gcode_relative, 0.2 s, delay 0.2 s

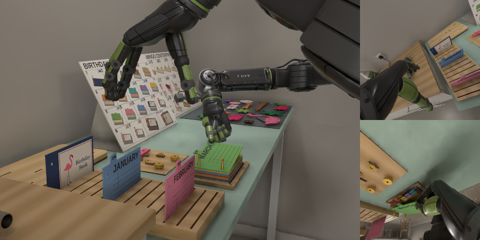R 456 -223 34, -21 95 -23, -22 -28 -93, 0, tips 15 40 124, 18 53 126, 7 45 62, -10 43 56, -22 41 51. L 457 239 240, 0 0 -100, -100 0 0, 96, tips 15 12 123, 21 -106 124, 4 -106 125, -13 -107 122, -28 -104 102. Base. Camera 261 763 331, 27 -93 -23, -96 -29 2

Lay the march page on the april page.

T1 G91 G1 X0.0 Y0.0 Z0.0 A0.0 B0.0 C0.0 S1.5
T1 M100 (thumb) -0.3 -1.4 0.1
T1 M100 (index) -0.1 0.9 0.1
